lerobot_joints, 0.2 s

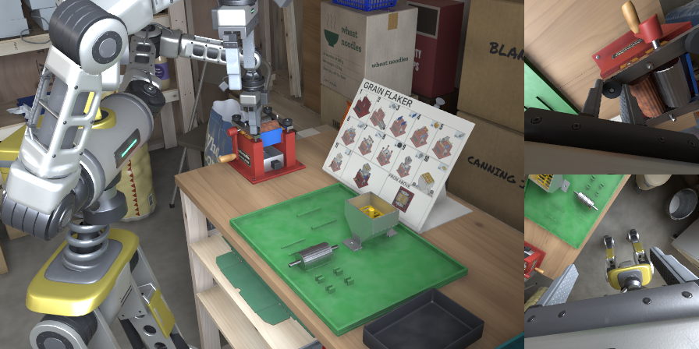R joints 157 -4 -119 61 -19 103 -125, 339 38 506, 0 0 -100, 0 -100 0, 110. L joints 54 115 -67 104 -78 76 166, 241 562 163, 0 0 -100, 8 100 0, 26. Torso joints 450. Base. Camera 564 -904 817, -18 86 -48, 98 18 -5
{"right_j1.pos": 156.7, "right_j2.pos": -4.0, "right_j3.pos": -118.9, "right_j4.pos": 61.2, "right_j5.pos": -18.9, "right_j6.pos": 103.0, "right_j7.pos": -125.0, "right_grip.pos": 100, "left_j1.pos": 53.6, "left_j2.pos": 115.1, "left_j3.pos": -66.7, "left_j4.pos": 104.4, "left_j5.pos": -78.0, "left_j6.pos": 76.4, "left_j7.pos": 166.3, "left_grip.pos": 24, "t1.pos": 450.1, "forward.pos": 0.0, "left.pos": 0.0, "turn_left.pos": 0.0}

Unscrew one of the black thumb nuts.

{"right_j1.pos": 156.7, "right_j2.pos": -4.0, "right_j3.pos": -118.9, "right_j4.pos": 61.1, "right_j5.pos": -18.8, "right_j6.pos": 103.0, "right_j7.pos": -125.0, "right_grip.pos": 100, "left_j1.pos": 53.5, "left_j2.pos": 115.1, "left_j3.pos": -66.7, "left_j4.pos": 104.5, "left_j5.pos": -78.3, "left_j6.pos": 76.3, "left_j7.pos": 166.3, "left_grip.pos": 0, "t1.pos": 450.1, "forward.pos": 0.0, "left.pos": 0.0, "turn_left.pos": 0.0}
